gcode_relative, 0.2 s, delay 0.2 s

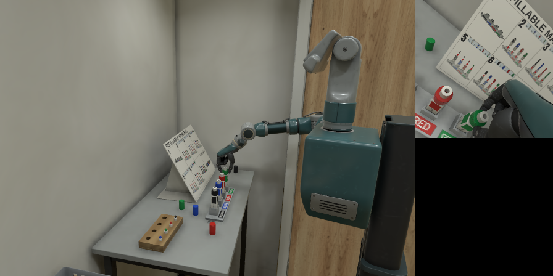R 540 -367 112, -2 -2 -100, 97 25 -2, 11, tips 14 27 124, 17 61 125, 7 45 70, -10 41 62, -22 41 56. Base. Camera 1 799 617, 46 -85 -26, -88 -48 1

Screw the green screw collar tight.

G91 G1 X0.0 Y0.0 Z0.0 A0.0 B0.0 C0.0 S18.3
M100 (thumb) -1.7 -2.5 0.0
M100 (index) -0.4 3.2 0.1
